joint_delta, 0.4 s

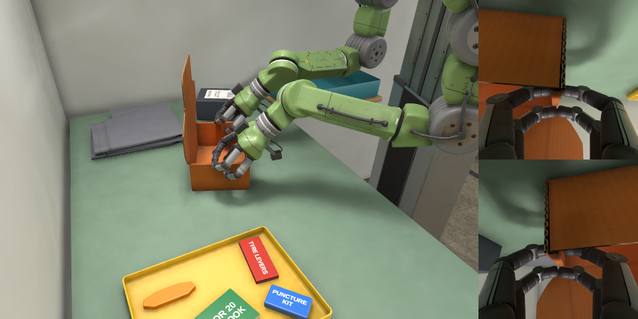R joints -27 -38 27 106 136 67 113, 445 -112 67, 71 -4 -70, 11 99 5, 10, tips 19 -12 131, 18 14 130, -18 7 128, -18 -8 130. L joints -23 -33 17 113 143 65 103, 448 116 69, 72 -1 -70, -3 100 -5, 10, tips 18 10 130, 18 -16 129, -18 -8 131, -18 6 131. Torso joints 767. Base. Camera 427 812 540, -4 -84 -54, -100 5 0

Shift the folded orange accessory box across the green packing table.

R500501500499500500500522t500489500i500511501m500523503r500485501 L500501500499500502498524t500513502i500489501m500478500r500517500 B500500500
